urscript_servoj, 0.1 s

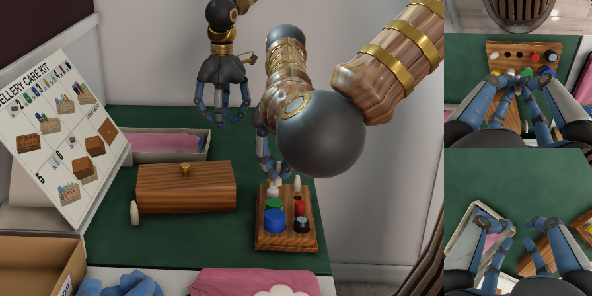R joints 64 75 -115 113 65 -74 -28, 556 -301 134, 0 0 -100, 9 100 0, 43, tips 0 -31 179, 30 0 179, 0 31 179, -31 0 179. L joints 33 53 -109 121 49 -95 47, 416 -15 127, 1 0 -100, -70 71 0, 12, tips 0 17 178, 16 0 179, 1 -16 178, -16 0 179. Torso joints 504. Base. Camera 491 952 652, 5 -90 -44, -100 -5 -1
servoj([1.1089, 1.3050, -2.0054, 1.9777, 1.1375, -1.2979, -0.4896]) # right
rq_move(199) # right
set_thumb([0.000, -0.031, 0.179]) # right
set_index([0.030, 0.000, 0.179]) # right
set_middle([0.000, 0.031, 0.179]) # right
set_ring([-0.031, 0.000, 0.179]) # right
servoj([0.5803, 0.9306, -1.9021, 2.1106, 0.8550, -1.6548, 0.8165]) # left
rq_move(239) # left
set_thumb([0.000, 0.017, 0.178]) # left
set_index([0.016, 0.000, 0.179]) # left
set_middle([0.001, -0.016, 0.178]) # left
set_ring([-0.016, 0.000, 0.179]) # left
set_torso([0.504])
set_base([0.000, 0.000, 0.0000])

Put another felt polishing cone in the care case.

set_middle([0.000, 0.032, 0.179]) # right
servoj([0.5455, 0.9075, -1.9200, 2.1360, 0.8330, -1.6740, 0.8789]) # left
rq_move(255) # left
set_thumb([0.000, 0.006, 0.173]) # left
set_index([-0.001, 0.000, 0.169]) # left
set_middle([0.000, 0.000, 0.169]) # left
set_ring([0.001, 0.000, 0.169]) # left
set_base([0.000, 0.000, 0.0004])
